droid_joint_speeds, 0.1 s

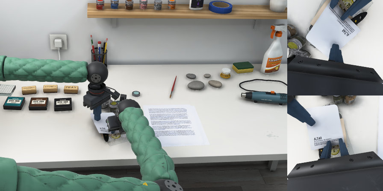R joints 61 29 -79 85 70 -49 -8, 888 17 770, 28 51 -82, 87 -49 -1, 25. L joints 63 29 -74 81 66 -89 -39, 876 114 791, 0 0 -100, -100 -2 0, 0. Torso joints 691. Camera -75 -838 1754, 67 51 -54, 63 -78 5

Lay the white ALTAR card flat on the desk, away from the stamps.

[0.00, 0.00, 0.00, 0.00, 0.00, 0.00, 0.00, 0.77, -0.06, 0.00, -0.01, -0.04, -0.04, 0.07, -0.03, 1.00, 0.001]
